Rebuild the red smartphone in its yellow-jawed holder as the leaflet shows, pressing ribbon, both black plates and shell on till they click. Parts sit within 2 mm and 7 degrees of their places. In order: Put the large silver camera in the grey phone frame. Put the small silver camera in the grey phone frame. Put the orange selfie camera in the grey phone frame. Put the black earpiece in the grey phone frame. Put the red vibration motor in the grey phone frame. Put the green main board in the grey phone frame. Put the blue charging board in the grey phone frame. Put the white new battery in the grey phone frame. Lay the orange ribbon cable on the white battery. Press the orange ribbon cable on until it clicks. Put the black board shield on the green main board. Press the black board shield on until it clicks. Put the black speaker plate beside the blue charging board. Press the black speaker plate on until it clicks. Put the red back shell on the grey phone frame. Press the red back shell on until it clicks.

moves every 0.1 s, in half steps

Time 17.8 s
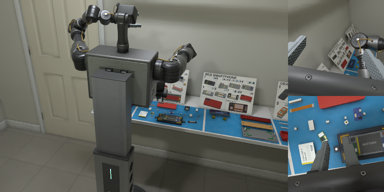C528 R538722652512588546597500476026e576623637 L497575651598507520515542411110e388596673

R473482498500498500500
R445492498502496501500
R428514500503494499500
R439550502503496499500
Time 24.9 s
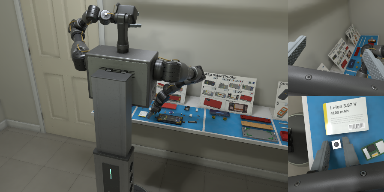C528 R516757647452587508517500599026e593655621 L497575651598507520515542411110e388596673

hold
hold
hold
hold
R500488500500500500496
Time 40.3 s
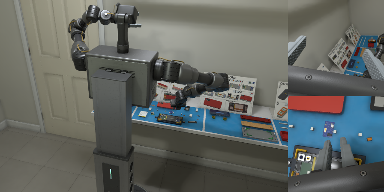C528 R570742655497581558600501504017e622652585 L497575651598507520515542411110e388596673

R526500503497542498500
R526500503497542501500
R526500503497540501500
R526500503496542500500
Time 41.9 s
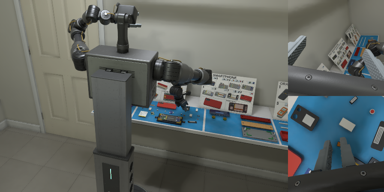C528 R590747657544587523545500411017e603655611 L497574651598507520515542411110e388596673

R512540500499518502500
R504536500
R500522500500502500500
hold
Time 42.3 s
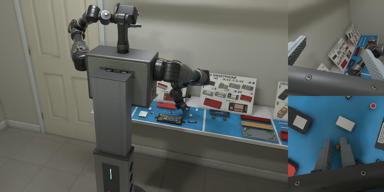C528 R591753657545587520540500408017e600657613 L497575651598507520515542411110e388597673

hold
hold
R501502498500506500500
R501504498500512500500
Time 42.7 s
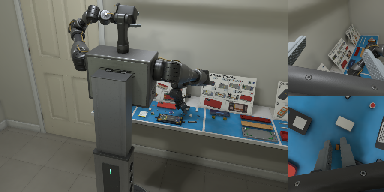C528 R591753657546587519538500407017e600658613 L497575651598507520515542411110e388597673

R499504497500516500500
R498504499500516500500
R498504499500516500500
R500502500500516500500e484496516
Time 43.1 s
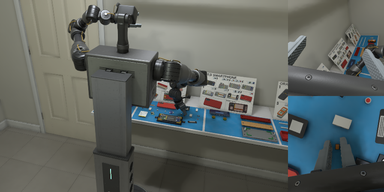C528 R591754657547587514527500404017e597659615 L497575651598507520515542411110e388597673

R501502498500518500500
R500502500500518500500e481490521
R499504497498516499500
R500502500500516500500
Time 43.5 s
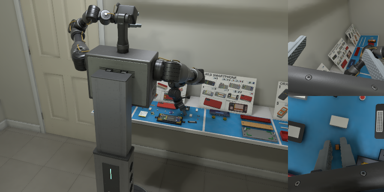C528 R591755657549587508516500401017e593658619 L497575651598507520515542411110e388596673

R498502499500516500500e485496514
R501504498500516500500
R500508500500512500500e482496515
R501512498500510500500e484498512
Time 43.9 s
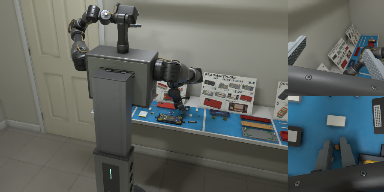C528 R591756657549587503506500400017e590658621 L497574651598507520515542411110e388596673

R500506500500506500500
hold
R500500500
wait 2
R500500500500500500491
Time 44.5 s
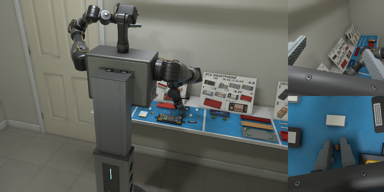C528 R591757657549587502504500400017e589658622 L497575651598507520515542411110e388596673

hold
hold
hold
R500486500500500500497
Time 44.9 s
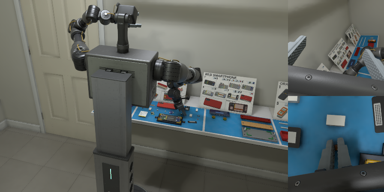C528 R591757657549587502504500400008e589658622 L497575651598507520515542411110e388596673

R498464499e508466509
R489446498500492500500e511444518
R472434493500478500500e508428523
R456444484500468500500e500432523
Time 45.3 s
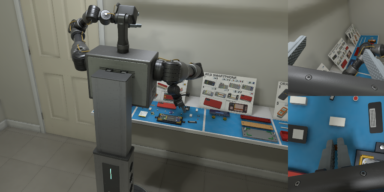C528 R588747656549587506510501401008e591648625 L497575651598507520515542411110e388597673

R448464482500462500500e494454518
R447488481498460499500e489484512
R446498482498460499500e488498509
R443500483500458500500e486502508
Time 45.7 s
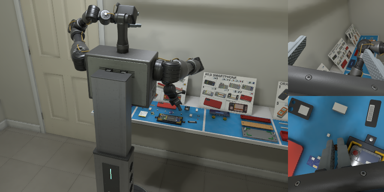C528 R578743653546587519537500407008e589642628 L497574651598507520515542411110e388597673

R443500483500458500500
R442500480500458500500
R442500480500458500500
R441500482500458500500
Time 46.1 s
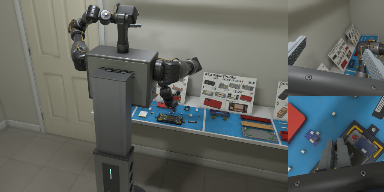C528 R566743649539587532563500422008e586644629 L497575651598507520515542411110e388596673

R443502483500460500500
R442502480500460500500
R442500480500458500500
R442500480500458500500
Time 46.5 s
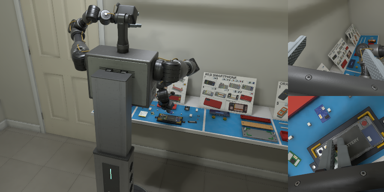C528 R554743645528587541582500443008e582646631 L497575651598507520515542411110e388596673

R444502481500458500500
R446512482499462502500
R450522483500466500500e509538484
R465532489500474500500e523548469
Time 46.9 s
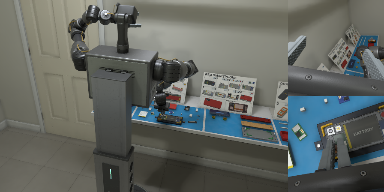C528 R543745641516587547595500468008e581650630 L497575651598507520515542411110e388596673

R482536494e528544468
R497530498e521528475
hold
hold
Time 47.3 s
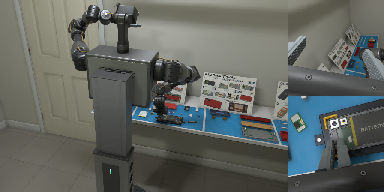C528 R541751641514587548596500473008e585657625 L497574651598507520515542411110e388596673

hold
R500506500500498500500
R500514500e514512487
Re513514485
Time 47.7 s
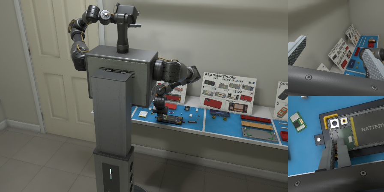C528 R541752641513587548597500474008e586657624 L497575651598507520515542411110e388596673

R500504500
hold
hold
hold
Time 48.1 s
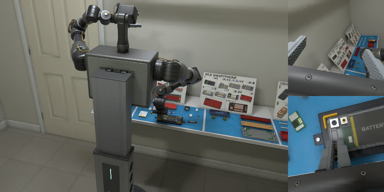C528 R541753641513587548597500474008e587659623 L497575651598507520515542411110e388596673

hold
R502500501500500500506
hold
R500500500
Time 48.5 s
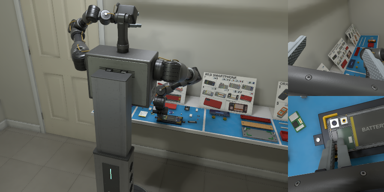C528 R541753641513587548597500474011e587658623 L497575651598507520515542411110e388596673

hold
R498492499
R501480498
R505476499
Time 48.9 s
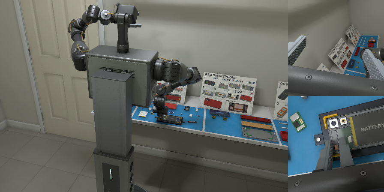C528 R541751641513587548597500474014e587658623 L497575651598507520515542411110e388596673

hold
hold
hold
hold
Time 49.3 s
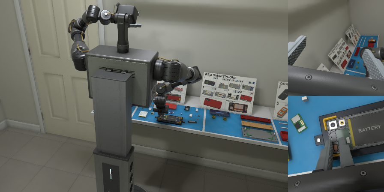C528 R542749641513587548597500474014e588657623 L497575651598507520515542411110e388596673

R504480500500498500505
R514460504500494500500
R533462507500484500500e563446479
R554476511500474500500e603440442
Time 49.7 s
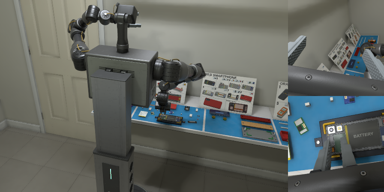C528 R546743642510587548598499481019e593651622 L496575651598507520515542411110e388596673

R568486514500468500500e622450409
R573492517501464503500e621470383
R577496519501462503500e605488371
R580496521503458502500e586496372
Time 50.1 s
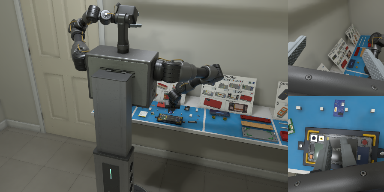C528 R561742645498587549600500505019e615644602 L497574651598507520515542411110e388597673

R585496521503456502500e566492386
R586498520502456501500e547482414
R586498520502458501500
R586500520502458501500
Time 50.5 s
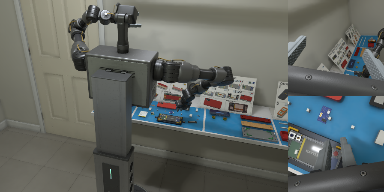C528 R578742649482587547594500535019e625641585 L497574651598507520515542411110e388597673

R587500518502458501500
R585500517500460500500
R587500518500460500500e503496495
R585500517500458500500
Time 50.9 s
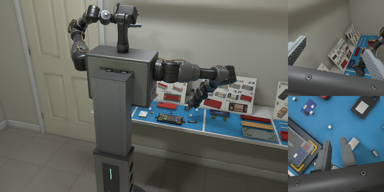C528 R595742653470586540580500560019e628638581 L497574651598507520515542411110e388596673

R583502516502458501500
R582506518502458501500
R578516517500462500500
R563536516500470500500
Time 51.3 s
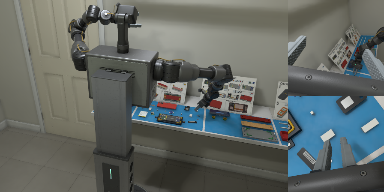C528 R612744656459586531560500580019e625639588 L497574651598507520515542411110e388596673

R541550510500480500500
R520550502
R507536500
R501520498
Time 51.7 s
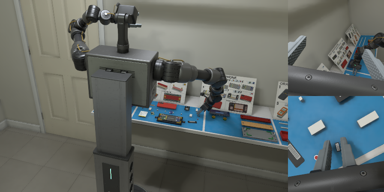C528 R615753657457586528555500584019e619648595 L497575651598507520515542411110e388596673

hold
hold
hold
R498506499500496500500
R498512499500492500500
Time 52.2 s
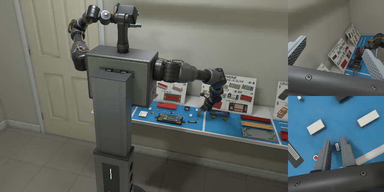C528 R615753657457586528554500584019e618649595 L497575651598507520515542411110e388596673

R498518499500492500500
R498518499500494500500
hold
hold
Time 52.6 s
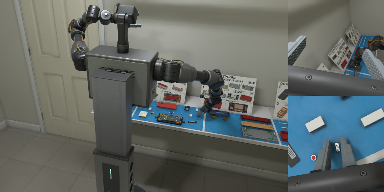C528 R615757657456586526550500586019e616652597 L497575651598507520515542411110e388596673

hold
R500500500500500500489
hold
hold
hold
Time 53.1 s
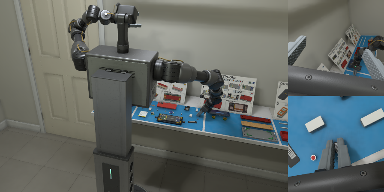C528 R615757657456586526550500586008e616652597 L497575651598507520515542411110e388596673

R500496500
R500478500500500500497
R496454500500502500500
R480434498500510500500
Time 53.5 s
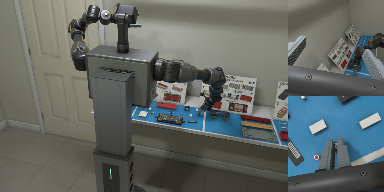C528 R615751657456586526551500586007e618648596 L497575651598507520515542411110e388596673

R459428495500520500500e546440448
R441446491500530500500e541460434
R428472488500536500500
R421490489500540500500
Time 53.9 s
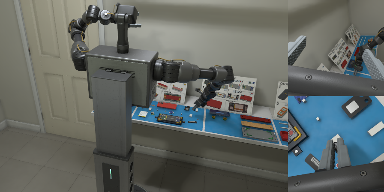C528 R602742655463586535569500573007e626639584 L497574651598507520515542411110e388597673

R419496492499540502500
R422500492499540502500
R423500490500540500500
R424498488502540501500
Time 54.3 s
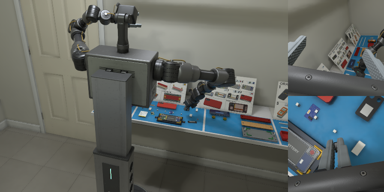C528 R587742653474586544586500551007e627642580 L497575651598507520515542411110e388597673

R421498489502540501500
R421500489500540500500
R420500491500540500500e479526536
R423502490500540500500e473528547
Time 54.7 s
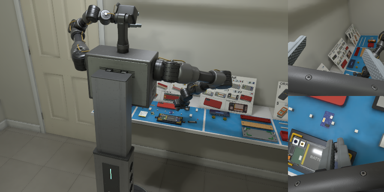C528 R571742651487586550597500524007e625647583 L497574651598507520515542411110e388596673

R423502490500540500500e465532556
R424502488500540500500e455536566
R422500487500540500500
R425504486500538500500
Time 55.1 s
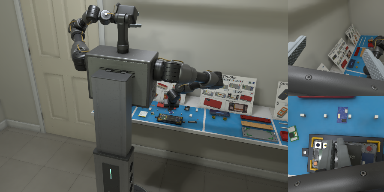C528 R555742648501586551600501497007e616653596 L497575651598507520515542411110e388597673

R428506488498536499500
R437518493501532498500
R446532497501528498500
R468544495499520497500
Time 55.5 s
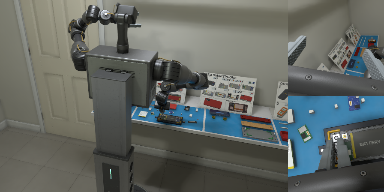C528 R543746647511586550597501476007e598663611 L496575651598507520515542411110e388596673

R490540497
R501528498
hold
hold
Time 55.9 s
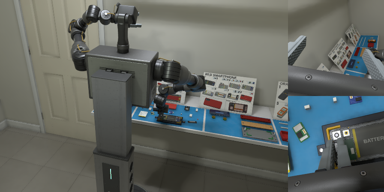C528 R542751647514586550597500474007e594667612 L497574651598507520515542411110e388596673

R500500500
hold
hold
R501506498
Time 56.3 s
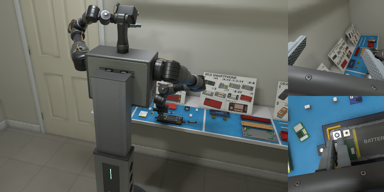C528 R542751647514586550597500474007e595667612 L497575651598507520515542411110e388597673

R500512500
R500510500
hold
R498500499
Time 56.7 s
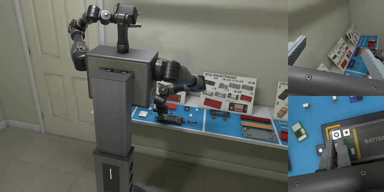C528 R542753647514586550597500474007e595668612 L497575651598507520515542411110e388597673

hold
hold
R500500500499500502506
hold
R500500500500500500500
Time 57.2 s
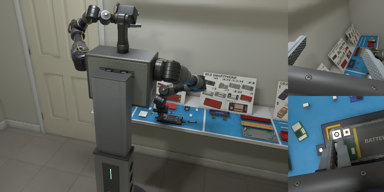C528 R542753647513586549597500474007e595667612 L497575651598507520515542411110e388597673

hold
hold
hold
R500494500
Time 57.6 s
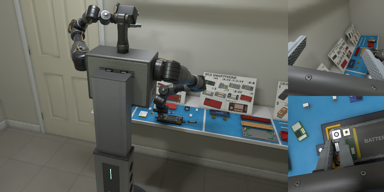C528 R542752646513586550597500474013e595667612 L497575651598507520515542411110e388597673

R504482500
R505476499
hold
hold
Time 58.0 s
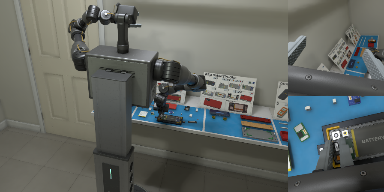C528 R543749646513586550597500474013e595667612 L497575651598507520515542411110e388597673

R502500501
hold
hold
R505482499500500500507
R517464498
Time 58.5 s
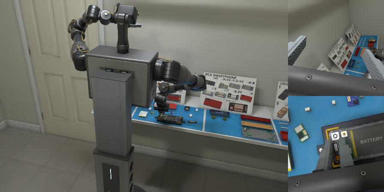C528 R544747646513586550597500474013e595666612 L497575651598507520515542411110e388597673

R548464500
R579476500
R602488499e597450420
R610496497e593450408
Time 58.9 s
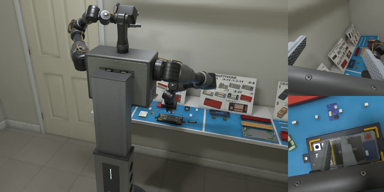C528 R560743646514586549596500474020e609659603 L497575651598507520515542411110e388597673

R610498497
R608498498
R608498498
R609498499499500502500
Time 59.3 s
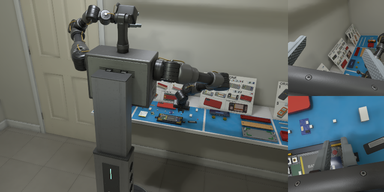C528 R582743646513586549597500474020e622651585 L497575651598507520515542411110e388597673

R611500500
R608500500
R608504498
R603512497e514482464
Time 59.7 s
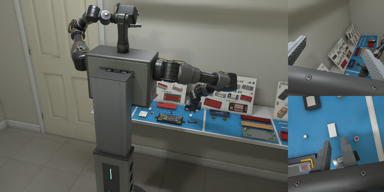C528 R604743646513586549596501474020e628645572 L497575651598507520515542411110e388597673

R580530498
R554544499
R527548497
R509536501
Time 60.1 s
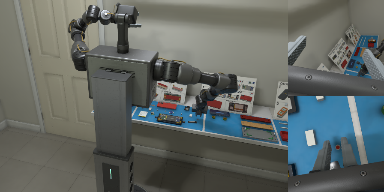C528 R614751646513586549597501474020e629647571 L497575651598507520515542411110e388596673

R500520500
hold
hold
hold
R500500500
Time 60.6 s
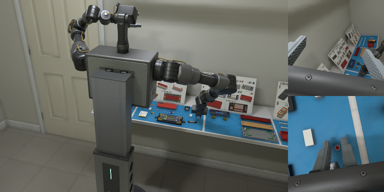C528 R614753646513586549597500474020e628648571 L497574651598507520515542411110e388596673

R500504500
R498514499
R497518498
R497516498
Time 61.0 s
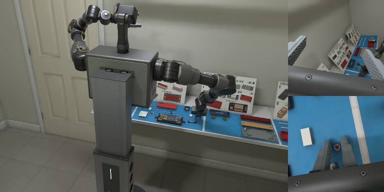C528 R614756645513586549596500474020e627650572 L497575651598507520515542411110e388597673

R498510499
hold
hold
hold
R500500500500500500489
